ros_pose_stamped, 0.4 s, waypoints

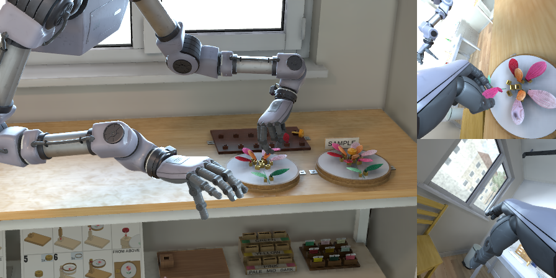R 406 -236 252, 67 -20 -71, 67 -25 70, 96, tips 15 -12 123, 26 105 124, 5 106 125, -16 106 122, -40 102 103. L 417 387 99, 22 -16 -96, 57 82 0, 21, tips 15 -28 124, 22 -64 125, 5 -65 125, -12 -42 56, -28 -39 52. Base. Camera 669 -1424 930, -22 89 -41, 97 25 2
right_pose: {position: {x: 0.4059, y: -0.2357, z: 0.2521}, orientation: {x: 0.754, y: 0.536, z: 0.232, w: 0.300}}
right_gripper: {position: 0.0960}
right_thumb: {thumb_x: 0.0150, thumb_y: -0.0120, thumb_z: 0.1231}
right_index: {index_x: 0.0259, index_y: 0.1054, index_z: 0.1244}
right_middle: {middle_x: 0.0050, middle_y: 0.1063, middle_z: 0.1253}
right_ring: {ring_x: -0.0161, ring_y: 0.1062, ring_z: 0.1217}
right_little: {little_x: -0.0397, little_y: 0.1020, little_z: 0.1032}
left_pose: {position: {x: 0.4173, y: 0.3873, z: 0.0988}, orientation: {x: 0.298, y: 0.945, z: -0.043, w: 0.128}}
left_gripper: {position: 0.0214}
left_thumb: {thumb_x: 0.0150, thumb_y: -0.0281, thumb_z: 0.1243}
left_index: {index_x: 0.0220, index_y: -0.0640, index_z: 0.1252}
left_middle: {middle_x: 0.0050, middle_y: -0.0650, middle_z: 0.1250}
left_ring: {ring_x: -0.0117, ring_y: -0.0424, ring_z: 0.0563}
left_little: {little_x: -0.0276, little_y: -0.0394, little_z: 0.0516}
base: {forward: 0.0000, left: 0.0000, turn_left: 0.000}

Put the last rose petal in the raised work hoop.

right_pose: {position: {x: 0.4058, y: -0.2356, z: 0.2523}, orientation: {x: 0.754, y: 0.536, z: 0.232, w: 0.299}}
left_pose: {position: {x: 0.4203, y: 0.3850, z: 0.0738}, orientation: {x: 0.319, y: 0.938, z: -0.046, w: 0.127}}
left_gripper: {position: 0.0065}
left_thumb: {thumb_x: 0.0170, thumb_y: -0.0502, thumb_z: 0.1173}
left_index: {index_x: 0.0211, index_y: -0.0529, index_z: 0.1215}
left_middle: {middle_x: 0.0050, middle_y: -0.0538, middle_z: 0.1212}
left_ring: {ring_x: -0.0116, ring_y: -0.0425, ring_z: 0.0562}
left_little: {little_x: -0.0272, little_y: -0.0387, little_z: 0.0522}
base: {forward: 0.0000, left: -0.0001, turn_left: 0.000}
